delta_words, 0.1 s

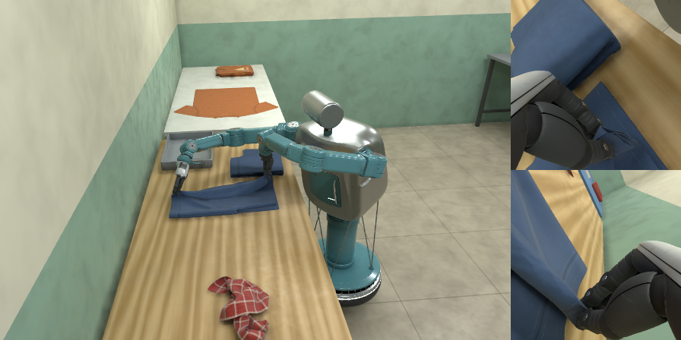R -380 967 1653, -35 87 -34, 7 -33 -94, 0, tips 15 37 125, 22 51 126, 6 51 126. L 43 946 1744, 3 95 -30, 10 -30 -95, 0, tips 14 -37 125, 18 -53 125, 3 -52 126. Base. Camera 1018, -1 46 89, 100 2 0

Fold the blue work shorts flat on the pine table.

R down 6 away 5 tipnear 2t504533484i496478489m499490494 L right 1 down 18 away 10 tipnear 3 tipright 1t505469485i502518492m501511494 B500500500
